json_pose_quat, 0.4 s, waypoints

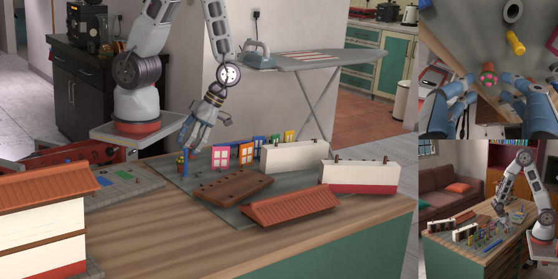R 538 -105 50, -36 -30 -88, 63 -77 0, 43, tips 18 -30 146, 18 29 146, -18 30 146, -18 -29 146. Base. Camera 1217 -1428 603, -39 86 -34, 90 43 5
{"arm": {"position": [0.538, -0.105, 0.050], "rotation": [0.084, 0.914, 0.327, -0.227], "gripper": 0.043, "thumb": [0.018, -0.030, 0.146], "index": [0.018, 0.029, 0.146], "middle": [-0.018, 0.030, 0.146], "ring": [-0.018, -0.029, 0.146]}, "base": [0.000, 0.000, 0.000]}

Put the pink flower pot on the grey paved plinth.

{"arm": {"gripper": 0.031, "thumb": [0.018, -0.024, 0.146], "index": [0.018, 0.023, 0.146], "middle": [-0.018, 0.024, 0.146], "ring": [-0.018, -0.024, 0.146]}}
